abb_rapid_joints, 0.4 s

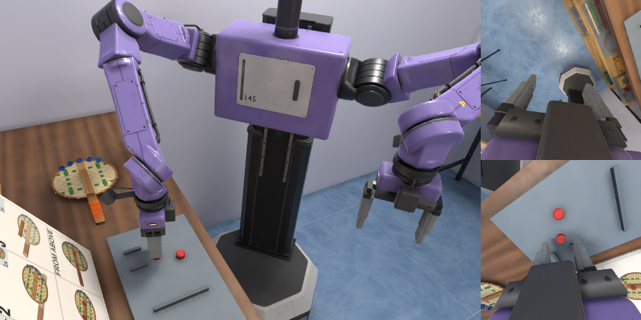R joints 121 17 34 91 -35 -60 -58, 536 -142 53, 0 0 -100, 88 48 0, 45. L joints 151 53 32 105 -31 -95 60, 479 317 225, 0 0 -100, 0 -100 0, 94. Torso joints 715. Base. Camera 1048 184 712, -79 -22 -58, -31 95 6
T_ROB_R: MoveAbsJ [121.3,17.1,34.5,90.6,-35.1,-60.4,-58.1], vmax, fine, tool0;
T_ROB_R: g_MoveTo 44.8;
T_ROB_L: MoveAbsJ [150.7,53.4,32.0,105.3,-31.4,-95.4,60.5], vmax, fine, tool0;
T_ROB_L: g_MoveTo 94.0;
Set_torso [714.7];
Set_base [0.0,0.0,0.0];

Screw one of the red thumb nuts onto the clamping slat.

T_ROB_R: MoveAbsJ [119.0,16.2,33.9,89.6,-36.5,-58.2,-58.5], vmax, fine, tool0;
Set_base [0.3,0.0,0.0];
